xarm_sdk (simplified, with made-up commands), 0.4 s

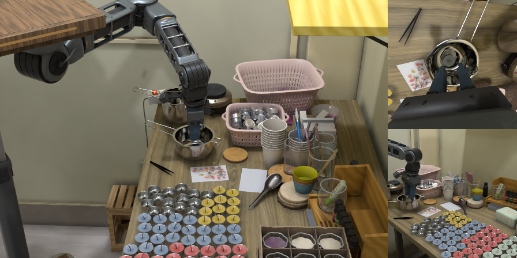R 685 -172 83, 11 20 -97, 44 87 22, 29. Camera -153 -1492 1046, 46 72 -52, 84 -54 -2
arm.set_servo_cartesian([685.3, -172.2, 83.4, 167.1, 0.3, 152.8])
arm.set_gripper_position(264)

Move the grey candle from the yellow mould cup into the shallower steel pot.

arm.set_servo_cartesian([700.0, -178.9, 140.0, 167.1, 0.2, 152.8])
arm.set_gripper_position(422)
